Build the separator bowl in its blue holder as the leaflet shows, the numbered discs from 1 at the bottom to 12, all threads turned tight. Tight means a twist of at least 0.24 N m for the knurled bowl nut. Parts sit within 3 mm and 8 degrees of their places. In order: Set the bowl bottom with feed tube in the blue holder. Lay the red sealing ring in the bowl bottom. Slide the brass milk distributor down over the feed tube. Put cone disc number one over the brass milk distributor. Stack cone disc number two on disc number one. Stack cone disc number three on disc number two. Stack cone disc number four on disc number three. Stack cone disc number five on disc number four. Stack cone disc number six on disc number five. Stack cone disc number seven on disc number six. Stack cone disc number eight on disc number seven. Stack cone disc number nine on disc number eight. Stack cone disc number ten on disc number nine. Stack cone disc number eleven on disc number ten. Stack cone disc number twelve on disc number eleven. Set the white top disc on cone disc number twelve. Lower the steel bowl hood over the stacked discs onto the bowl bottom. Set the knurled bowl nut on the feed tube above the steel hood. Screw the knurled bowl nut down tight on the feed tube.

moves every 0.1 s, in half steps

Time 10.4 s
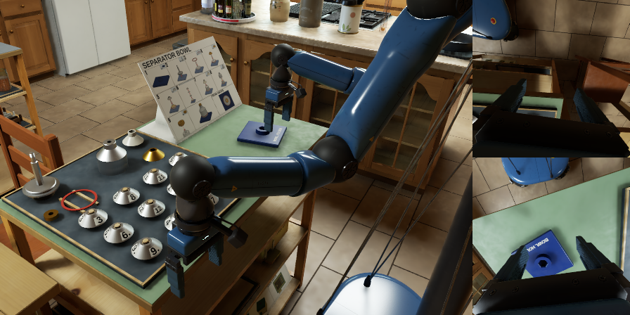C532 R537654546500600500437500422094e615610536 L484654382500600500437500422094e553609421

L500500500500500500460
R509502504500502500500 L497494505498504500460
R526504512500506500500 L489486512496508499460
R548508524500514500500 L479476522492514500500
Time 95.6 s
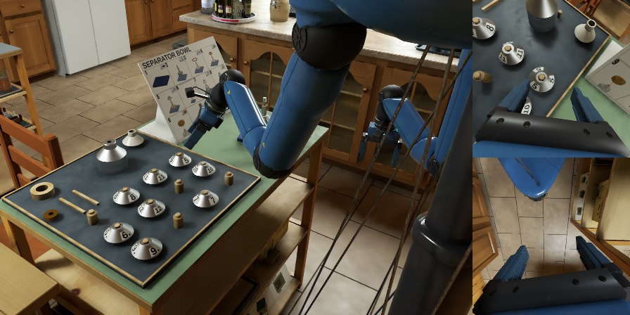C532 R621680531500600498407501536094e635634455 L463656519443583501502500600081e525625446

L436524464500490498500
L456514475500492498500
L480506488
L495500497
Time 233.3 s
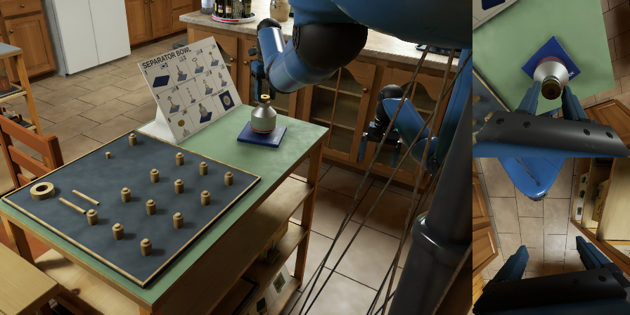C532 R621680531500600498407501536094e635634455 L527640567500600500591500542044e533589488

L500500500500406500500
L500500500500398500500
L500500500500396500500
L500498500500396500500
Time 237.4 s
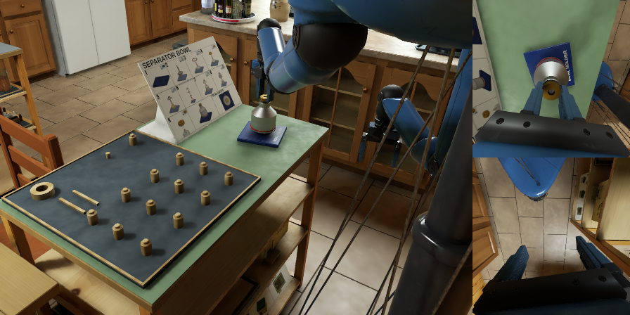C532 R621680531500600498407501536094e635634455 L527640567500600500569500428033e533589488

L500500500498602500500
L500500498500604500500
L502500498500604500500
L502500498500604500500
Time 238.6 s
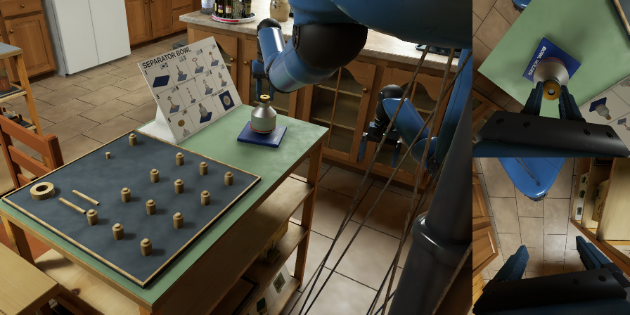C532 R621680531500600498407501536094e635634455 L527640568500600500400500502033e533588488

L502500498500604500500
L501500496498604498500
L500500498498602498500
L500500498498602500500
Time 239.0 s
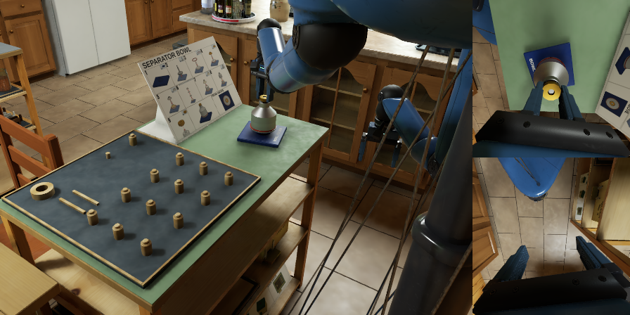C532 R621680531500600498407501536094e635634455 L527640568500600500431499572033e533589488

L503500496498604500500
L501500496498604500500
L500500498498604500500
L500500498498604500500
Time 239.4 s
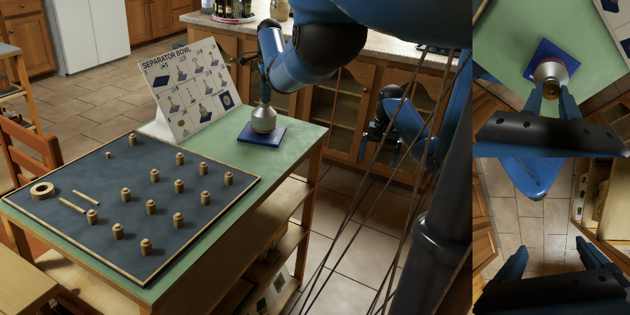C532 R621680531500600498407501536094e635634455 L527640568500600500503500600033e533589488

L500500498498604500500
L500500498498602500500
L500500498498604500500
L500500498498604500500
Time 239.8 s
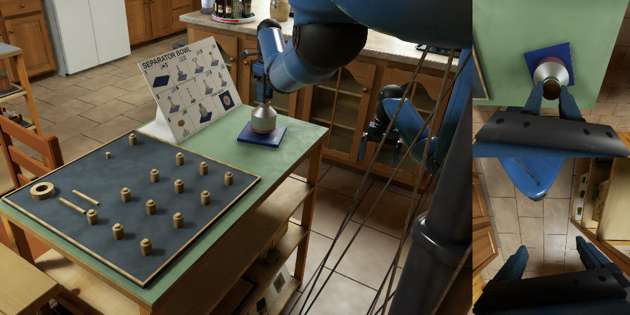C532 R621680531500600498407501536094e635634455 L527640568500600500573500569033e533589488

L500500498498604500500
L500500498498580500500
L500500498500538500500
hold
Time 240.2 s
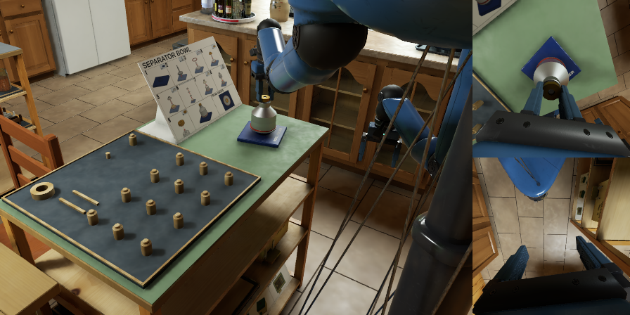C532 R621680531500600498407501536094e635634455 L527640568500600500596500529033e533589488

hold
L500498498498500500511
hold
hold
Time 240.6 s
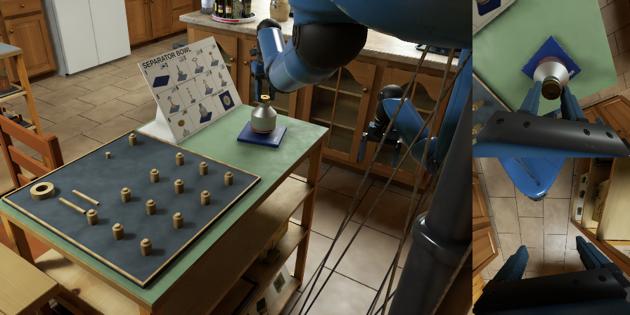C532 R621680531500600498407501536094e635634455 L527640567500600500596500529044e533589488

hold
L500498500500492500500
L500500500500456500500
L500500500500418500500
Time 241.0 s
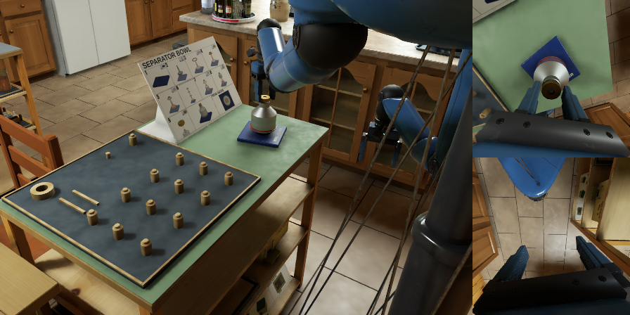C532 R621680531500600498407501536094e635634455 L527640567500600500586500550044e533588488

L500500500500400500500
L500500500500396502500
L500500500500396502500
L500498500500398500500
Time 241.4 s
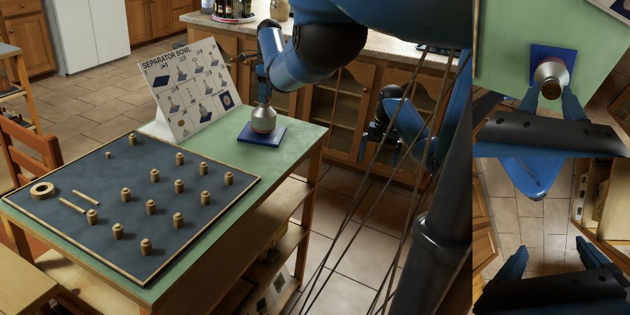C532 R621680531500600498407501536094e635634455 L527640567500600500526500597044e533588488

L500498500500398500500
L500500498500396500500
L500500498500396500500
L500500500500396500500
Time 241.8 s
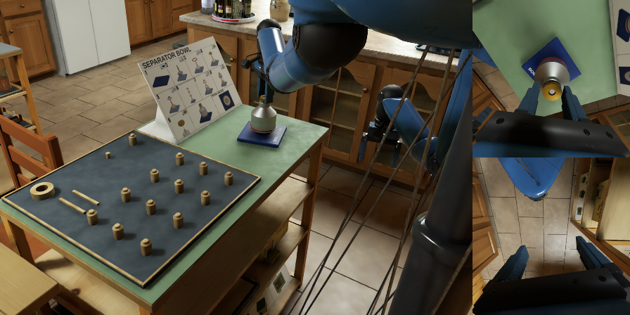C532 R621680531500600498407501536094e635634455 L527640567500600500450500587044e533589488

L500498500500396502500
L500498500500398502500
L500500500500398500500
L500500500500396500500
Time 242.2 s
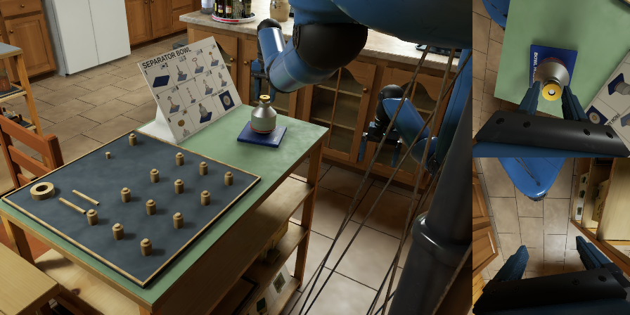C532 R621680531500600498407501536094e635634455 L527640567500600500403500526044e533588488

L500500498500396500500
L500498498500398500500
L500500500500398500500
L500498500500396500500
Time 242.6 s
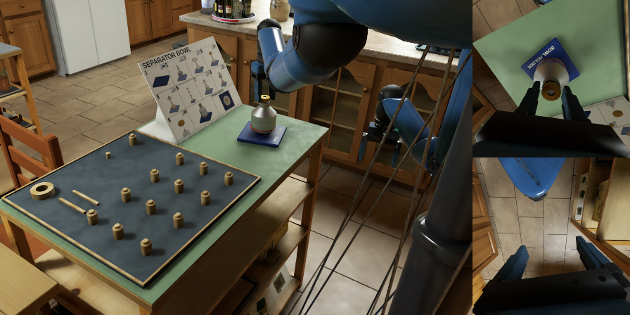C532 R621680531500600498407501536094e635634455 L527640567500600500413500450044e533588488

L500498500500396500500
L500500500500396500500
L500500500500396500500
L500500498500398500500
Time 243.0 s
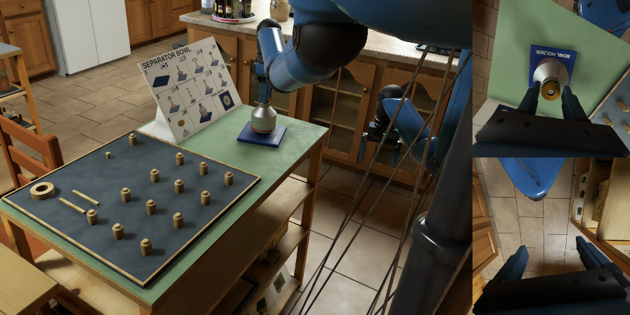C532 R621680531500600498407501536094e635634455 L527640567500600500474500403044e533588488

L500500498500398500500
L500500500500396502500
L500498500500396502500
L500498500500398500500
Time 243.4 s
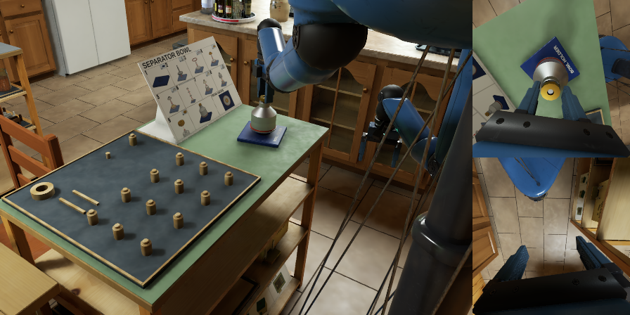C532 R621680531500600498407501536094e635634455 L527640567500600500550500413044e533588488

L500500500500398500500
L500500500500404500500
L500498500500440500500
L500498500500478500500
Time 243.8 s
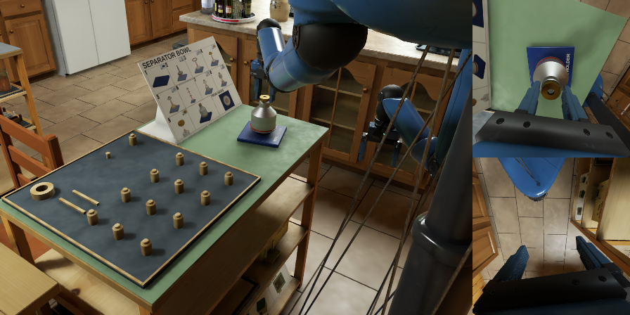C532 R621680531500600498407501536094e635634455 L527640567500600499588499453044e532588488

hold
L500500498500500500482
hold
hold
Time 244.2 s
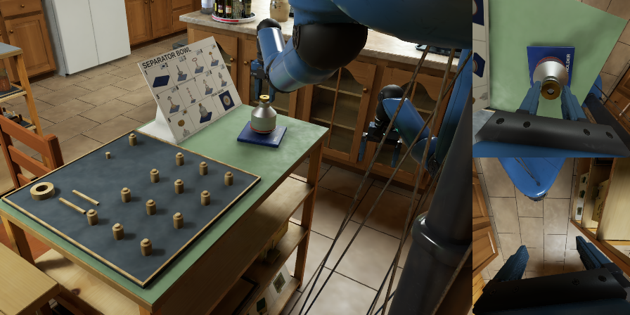C532 R621680531500600498407501536094e635634455 L527640567500600499589499454034e532588488

hold
hold
hold
L500500500500508500500
L500500500500544500490
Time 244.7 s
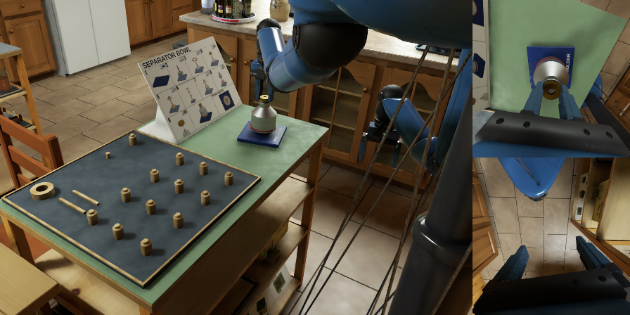C532 R621680531500600498407501536094e635634455 L527640567500600499587499451033e532588488

L500500500502580500500
L502500500502596500500
L502500500500600500500
L502500500500602498500
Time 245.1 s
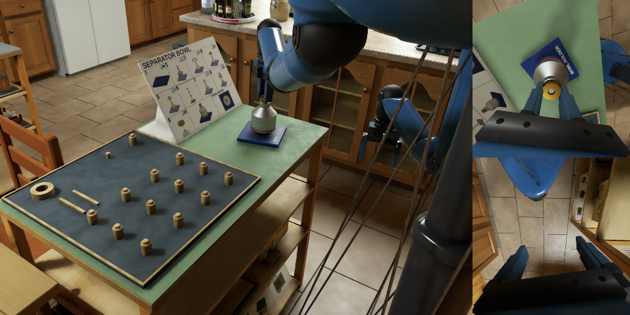C532 R621680531500600498407501536094e635634455 L527640567499600499538500408033e533588488

L502500500500600498500
L502500500500600498500
L502500498500600498500
L502500498500600498500
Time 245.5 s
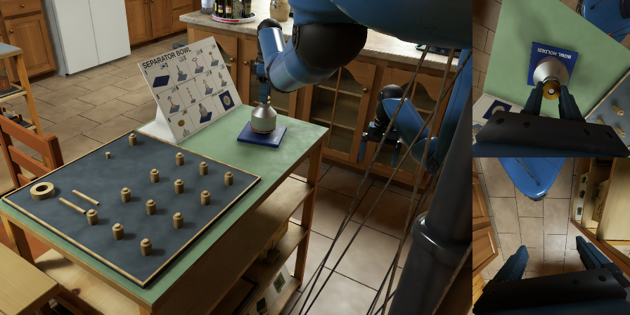C532 R621680531500600498407501536094e635634455 L527640567499600500464499407032e533589488

L502500498498600498500
L502500498498602498500
L502500498499602496500
L502500498499600496500
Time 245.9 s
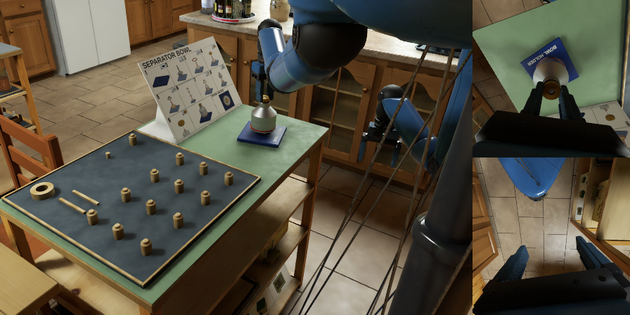C532 R621680531500600498407501536094e635634455 L527640568499600500409499458033e533589488

L502500498498600498500
L503500496498600498500
L503500496498600498500
L503500496498602498500
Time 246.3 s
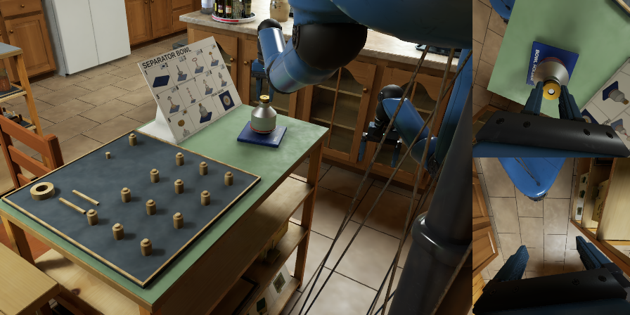C532 R621680531500600498407501536094e635634455 L527640568499600501405499532032e533589488

L501500496498602498500
L501500496496600497500
L501500496496600497500
L501500496498600498500
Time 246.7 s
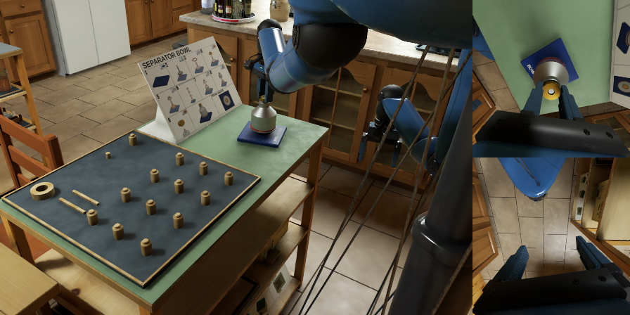C532 R621680531500600498407501536094e635634455 L527641568499600501454499589032e533589488

L501500496498594500500
L501500496498558500500
L501500496496522499500
hold
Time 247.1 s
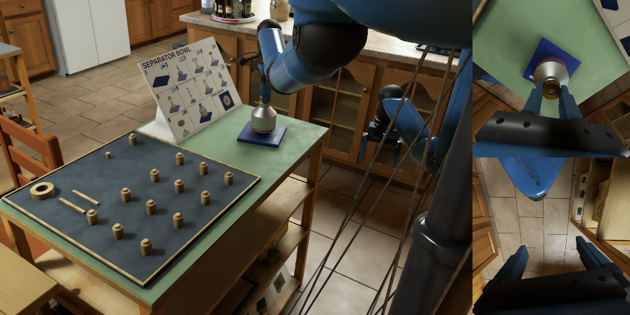C532 R621680531500600498407501536094e635634455 L527641568500600501495499600033e533589488

hold
L500500498498504500519
hold
hold
hold
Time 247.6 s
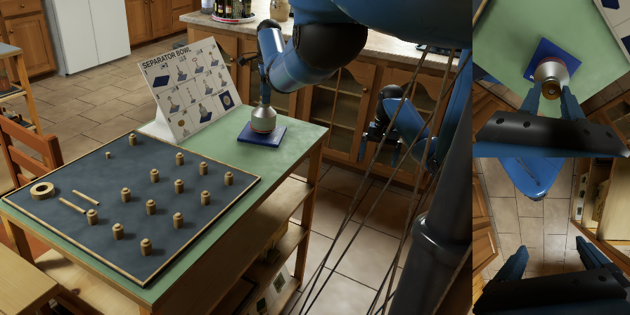C532 R621680531500600498407501536094e635634455 L527641567500600500496500600047e533589488

hold
hold
L500496500
L500482498504500501500
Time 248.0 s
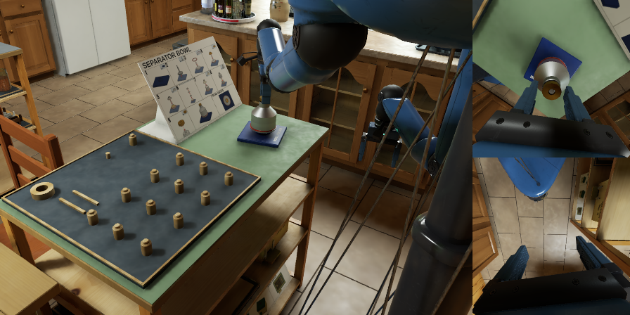C532 R621680531500600498407501536094e635634455 L527640567500600500497500600052e533588488

L500464500508500502500
L500442500514500501500
L500422500516500501500
L500414500516500501500
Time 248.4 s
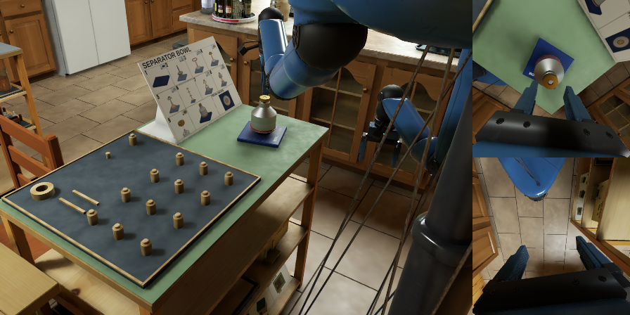C532 R621680531500600498407501536094e635634455 L527628567499600509497491600052e533593486

L500416502516500501500
L500434500514500501500
L500456500508500500500
L500478500
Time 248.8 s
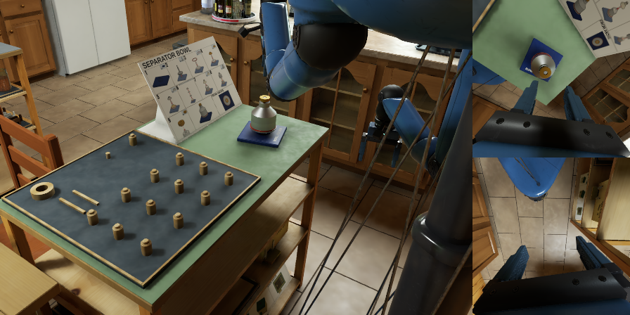C532 R621680531500600498407501536094e635634455 L527614568499598519497481598052e533593485

hold
hold
hold
L500498500502500500500
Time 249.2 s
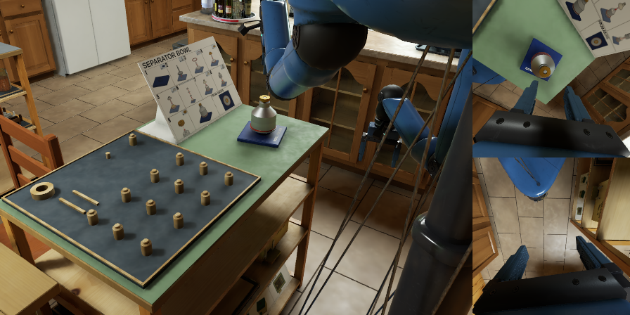C532 R621680531500600498407501536094e635634455 L527613568499598519497481598052e533592486

hold
hold
hold
hold
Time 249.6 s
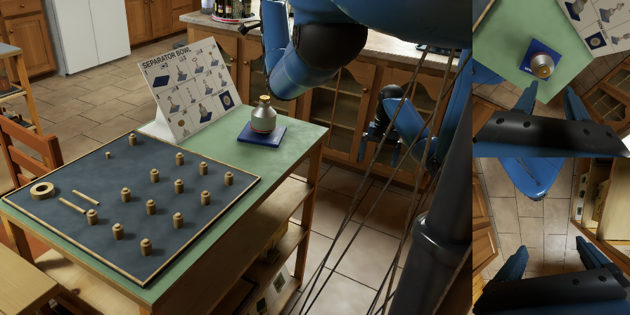C532 R621680531500600498407501536094e635634455 L527613568499598520497480598052e533593485

hold
hold
hold
L500500500
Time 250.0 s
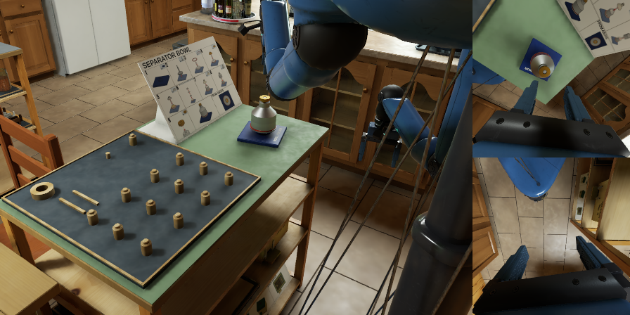C532 R621680531500600498407501536094e635634455 L527613568499598520497480598052e533593485

done
